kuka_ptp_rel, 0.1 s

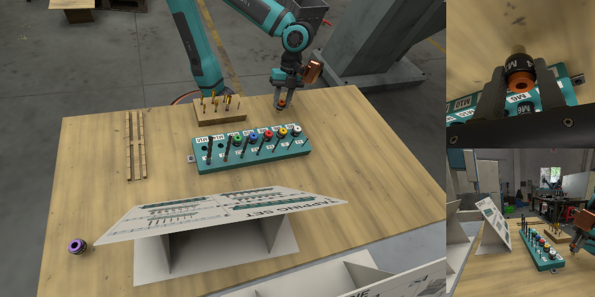R joints -28 -35 137 -18 67 58, 346 77 59, 32 -15 -93, 42 91 0, 31. Camera 751 -438 627, -46 33 -83, 45 89 11

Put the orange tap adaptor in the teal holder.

PTP_REL {A1 3.74, A2 -0.28, A3 -0.58, A4 1.03, A5 -0.19, A6 -4.09}
GRIP(21.3)
